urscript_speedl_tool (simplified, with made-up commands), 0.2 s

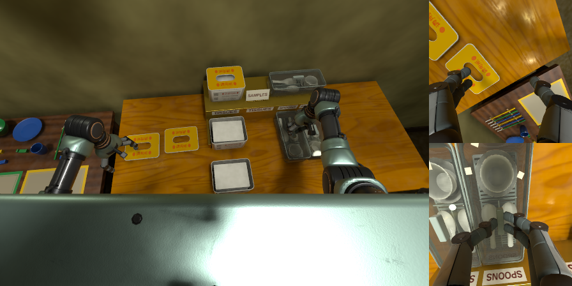R 367 751 401, -5 100 -1, -100 -5 -8, 7, tips 0 -12 145, 12 12 147, -12 12 146. L -361 687 251, 0 100 0, -54 0 -84, 102, tips 0 60 145, 12 -59 147, -12 -58 147. Base. Head 0 65. Camera 834, 0 91 42, 100 0 0

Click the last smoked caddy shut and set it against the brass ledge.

right: speedl(in_tool([-0.022, -0.001, 0.002, 0.00, 0.00, 0.00]), a=5)
right: rq_move(239)
right: set_thumb([0.000, -0.047, 0.016])
right: set_index([0.000, 0.040, 0.013])
right: set_middle([0.000, 0.038, 0.013])
left: speedl(in_tool([0.000, 0.000, 0.000, 0.00, 0.00, 0.00]), a=5)
left: rq_move(48)
left: set_thumb([0.000, 0.000, 0.000])
left: set_index([0.000, 0.000, 0.000])
left: set_middle([0.000, 0.000, 0.000])
set_base([0.000, 0.000, 0.00])
set_head([0.00, 0.00])
